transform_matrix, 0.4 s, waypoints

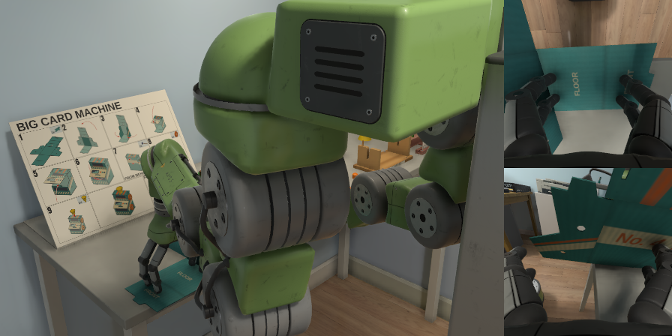R 505 -120 846, 3 98 -18, 98 0 19, 126, tips 18 -93 135, 18 95 133, -18 92 135, -18 -91 135. L 570 -12 816, 0 0 -100, 5 100 0, 94, tips 18 54 147, 18 -55 147, -18 -55 147, -18 55 146. Base. Camera -232 519 1426, 67 -64 -37, -70 -72 -3
right matrix: -0.183 0.982 0.034 0.505 0.181 0.000 0.983 -0.120 0.966 0.187 -0.178 0.846; gripper: 0.126; thumb: 0.018 -0.093 0.135; index: 0.018 0.095 0.133; middle: -0.018 0.092 0.135; ring: -0.018 -0.091 0.135
left matrix: -0.999 0.053 0.004 0.570 0.053 0.999 -0.003 -0.012 -0.005 -0.003 -1.000 0.816; gripper: 0.094; thumb: 0.018 0.054 0.147; index: 0.018 -0.055 0.147; middle: -0.018 -0.055 0.147; ring: -0.018 0.055 0.146
base: 0.000 0.000 0.000

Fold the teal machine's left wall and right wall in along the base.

right matrix: -0.013 0.999 0.037 0.558 0.137 -0.035 0.990 -0.087 0.991 0.018 -0.136 0.856; index: 0.018 0.104 0.124; middle: -0.018 0.092 0.134; ring: -0.018 -0.092 0.134
left matrix: -0.998 0.057 -0.003 0.568 0.057 0.998 0.006 -0.011 0.003 0.006 -1.000 0.807; gripper: 0.092; thumb: 0.018 0.055 0.147; index: 0.018 -0.054 0.147; ring: -0.018 0.053 0.147
